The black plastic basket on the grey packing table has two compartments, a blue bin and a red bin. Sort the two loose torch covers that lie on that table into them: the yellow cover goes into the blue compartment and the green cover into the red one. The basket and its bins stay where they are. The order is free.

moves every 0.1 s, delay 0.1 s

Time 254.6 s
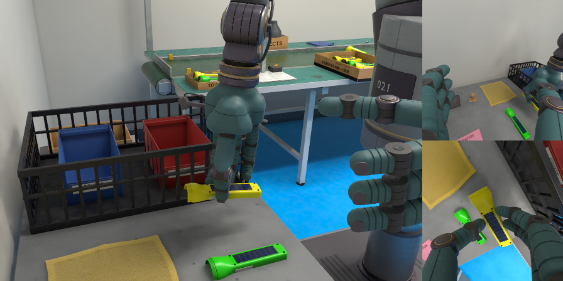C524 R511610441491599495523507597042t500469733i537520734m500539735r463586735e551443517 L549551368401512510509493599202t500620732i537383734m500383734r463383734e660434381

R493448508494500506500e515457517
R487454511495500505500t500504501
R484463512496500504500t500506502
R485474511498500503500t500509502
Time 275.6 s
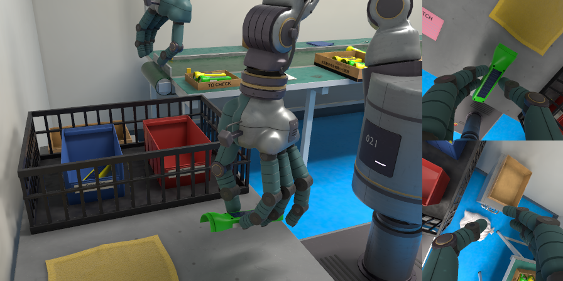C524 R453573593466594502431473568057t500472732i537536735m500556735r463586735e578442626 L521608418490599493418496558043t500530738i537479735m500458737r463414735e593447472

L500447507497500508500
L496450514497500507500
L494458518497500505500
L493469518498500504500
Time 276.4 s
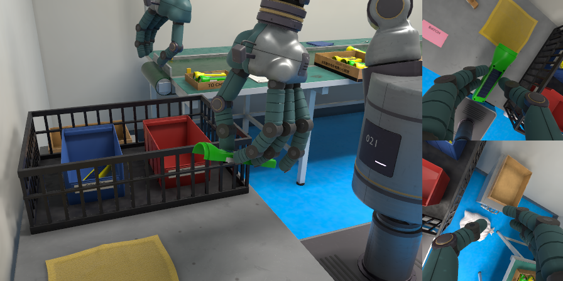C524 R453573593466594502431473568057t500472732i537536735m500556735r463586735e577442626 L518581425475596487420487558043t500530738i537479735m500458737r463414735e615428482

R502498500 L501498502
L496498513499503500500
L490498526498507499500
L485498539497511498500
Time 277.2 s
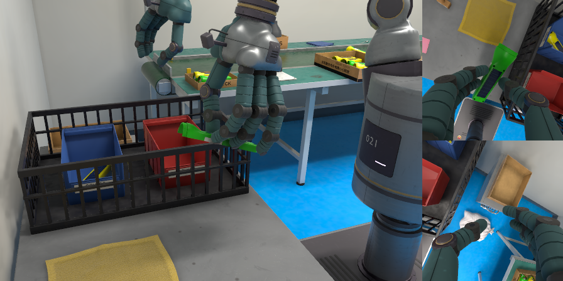C524 R453573593466594502431473568057t500472732i537536735m500556735r463586735e578442626 L510580446476596487433494574043t500530738i537479735m500458737r463414735e613430494

L484498541496517499500
L484498541496517499500
R501498499 L485498540497517498500
L485497539497517497500
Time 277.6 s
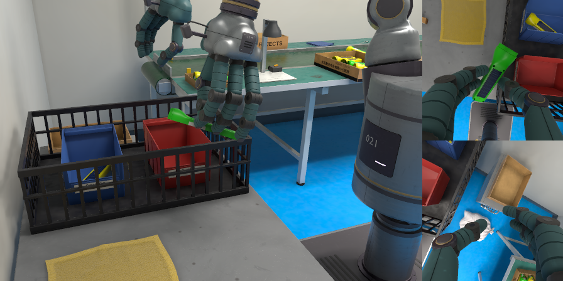C524 R453573593466594503431473568057t500472732i537536735m500556735r463586735e578442626 L502580464476596486455502589043t500530738i537479735m500458737r463414735e611432503

L485498538497516496500
L485498539499516495500
L485498538500516494500
L484498537500516493500
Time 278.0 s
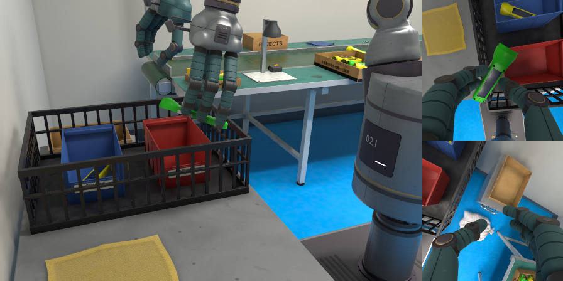C524 R453573593466594502431473568057t500472732i537536735m500556735r463586735e578442626 L494580484480597487482509598043t500530738i537479735m500458737r463414735e607436508

L483500540501516492500
L482504542502515492500
L481508543503514492500
L482513543503511492500
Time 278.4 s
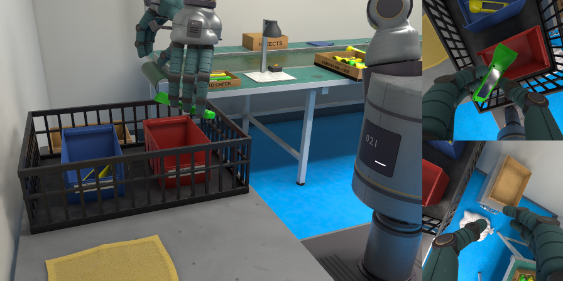C524 R453573593465594503432473568057t500472732i537536735m500556735r463586735e578442626 L486581502490599491507510599043t500530738i537479735m500458737r463414735e598445511

L483516541504508494500
L487516533504504496500
L491513522503501498500
L496507511
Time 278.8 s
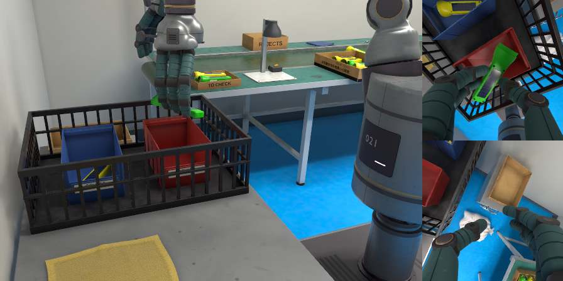C524 R453573593465594502431473568057t500472732i537536735m500556735r463586735e578441626 L480588518500600494517506598043t500530738i537479735m500458737r463414735e585460515

hold
hold
hold
hold
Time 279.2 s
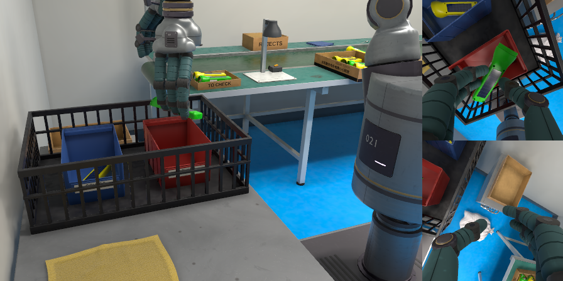C524 R453573593466594502431473568057t500472732i537536735m500556735r463586735e578441626 L479590520500600495517505598043t500530738i537479735m500458737r463414735e584463515

hold
R502498499
L500497498
hold
L501498499
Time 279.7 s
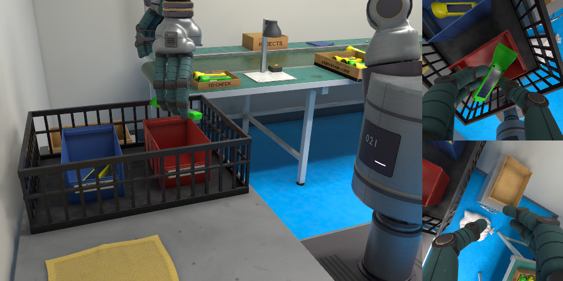C524 R453573593466594502431473568057t500472732i537536735m500556735r463586735e578441626 L478589520499600496517505598043t500530738i537479735m500458737r463414735e584463515

hold
hold
L501510497500499500500
L500522495500498500500
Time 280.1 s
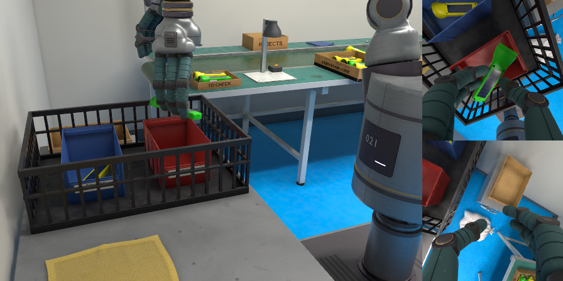C524 R453573592466594502431473568057t500472732i537536735m500556735r463586735e578441626 L478589520500600496517504598043t500530738i537479735m500458737r463414735e584463515

L500533495500497501500
L501535496
L502536498500499501500
L502536499
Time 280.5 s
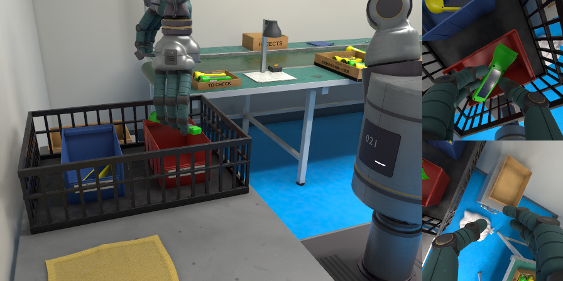C524 R453573592466594502431473568057t500472732i537536735m500556735r463586735e578441626 L478600518500600495514505599043t500530738i537479735m500458737r463414735e580468515

L502536500
L502536500
L501534499
L502531499
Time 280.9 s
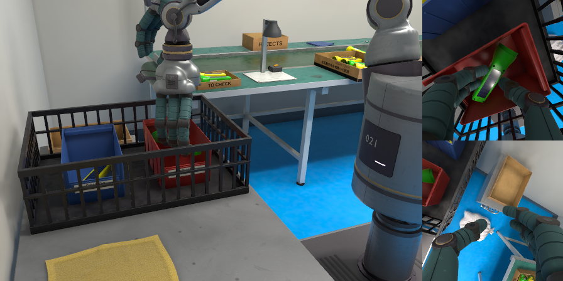C524 R453573593466594502431473568057t500472732i537536735m500556735r463586735e578441626 L478619518500600495514505599043t500530738i537479735m500458737r463414735e576477516

L502523500
L501516500
L501510499
L502507499
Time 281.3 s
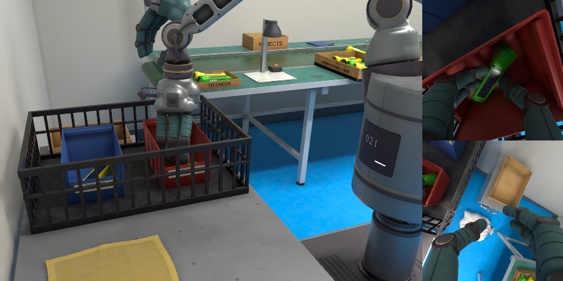C524 R453573593466594502431473568057t500472732i537536735m500556735r463586735e578441626 L478631518500600495514505599043t500530738i537479735m500458737r463414735e573483517

hold
L502501500
hold
hold
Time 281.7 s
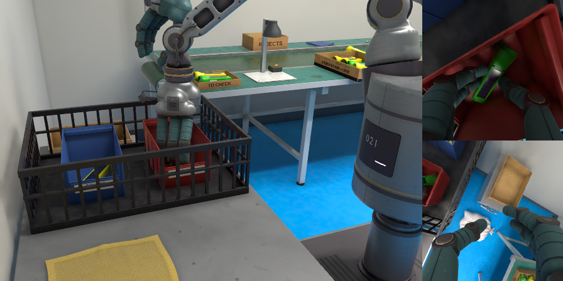C524 R453573593466594502431473568057t500472732i537536735m500556735r463586735e578441626 L478633518499600495514505599043t500529737i537478735m500458737r463414735e572484517

Lt500510500i500492500m500488501
Lt500513499i500493499
L502500499t500512498i500493499m500487501
Lt500513498i500491499m500489499
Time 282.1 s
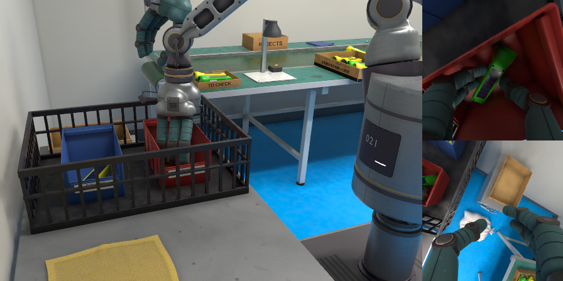C524 R453573593466594502431473568057t500472732i537536735m500556735r463586735e578441626 L478633518499600495514505599054t500533736i537473735m500450738r463414735e572484517

Lt500512499i500492501m500496499
L501498500t500507501i500495501m500500499
Lt500499504
Lt500491504m500502500
